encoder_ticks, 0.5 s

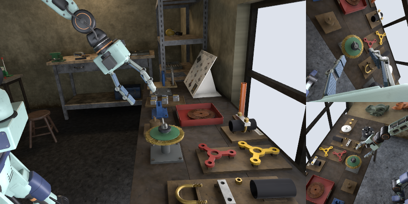R joints 26 7 10 127 -7 14 113, 512 -140 258, 51 -15 -85, 70 -50 51, 81. Torso joints 389. Base. Camera 304 -790 471, 34 88 -34, 92 -38 -7
2341,2133,2164,3495,1970,2202,3334,81,389,0,0,2048

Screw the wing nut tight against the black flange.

done
